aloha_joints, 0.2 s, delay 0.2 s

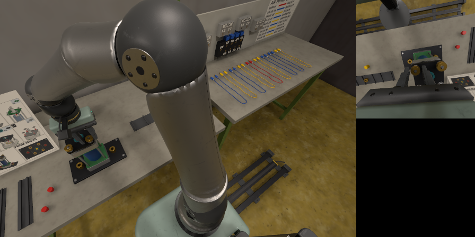R joints -9 12 25 111 -6 58 -139, 413 227 204, 0 0 -100, 6 100 0, 32. Torso joints 533. Base. Camera -3 110 678, 53 -33 -78, -53 -85 0
[-0.163, 0.216, 0.436, 1.938, -0.108, 1.008, -2.430, 0.29, 0.533, 0.000, 0.000, 0.000]

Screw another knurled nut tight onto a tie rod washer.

[-0.101, 0.224, 0.507, 1.938, -0.128, 1.010, -2.915, 0.00, 0.533, 0.000, 0.000, 0.000]
